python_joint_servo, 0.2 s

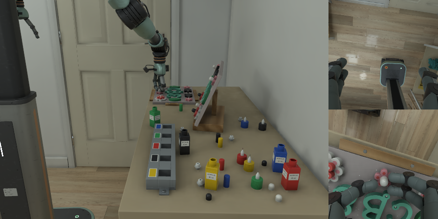R joints -2 39 62 43 -66 -35, 349 -551 25, 0 0 -100, 96 27 0, 15, tips 0 -17 130, 12 16 131, -12 14 130. L joints 35 -7 80 -6 -115 91, 579 187 287, 0 0 -100, 0 -100 0, 126, tips 0 75 145, 12 -74 147, -12 -74 147. Torso joints 930. Base. Camera -1051 -512 420, 94 -4 -33, -4 -100 0
right.servo_j([-0.040, 0.677, 1.074, 0.750, -1.151, -0.607])
right.gripper.move(0.015)
right.move_thumb(0.000, -0.017, 0.130)
right.move_index(0.012, 0.016, 0.131)
right.move_middle(-0.012, 0.014, 0.130)
left.servo_j([0.613, -0.122, 1.391, -0.111, -2.004, 1.595])
left.gripper.move(0.126)
left.move_thumb(0.000, 0.075, 0.145)
left.move_index(0.012, -0.074, 0.147)
left.move_middle(-0.012, -0.074, 0.147)
torso.move(0.930)
base.move(0.000, 0.000, 0.000)

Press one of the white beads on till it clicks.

right.gripper.move(0.017)
right.move_middle(-0.012, 0.017, 0.130)
